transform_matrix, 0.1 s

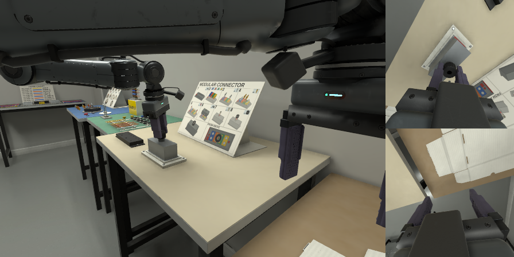R 268 -369 155, 0 0 -100, -14 -99 0, 94. L 335 166 98, 14 8 -99, 85 50 16, 32. Base. Camera 17 -430 280, 59 76 -25, 79 -62 -2
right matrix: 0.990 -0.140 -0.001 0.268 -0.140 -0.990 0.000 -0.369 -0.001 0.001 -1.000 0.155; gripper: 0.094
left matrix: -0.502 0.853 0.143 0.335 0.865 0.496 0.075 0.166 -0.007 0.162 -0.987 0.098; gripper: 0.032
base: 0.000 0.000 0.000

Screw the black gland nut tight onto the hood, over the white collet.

left matrix: -0.502 0.858 0.110 0.337 0.865 0.498 0.062 0.166 -0.002 0.126 -0.992 0.098; gripper: 0.001
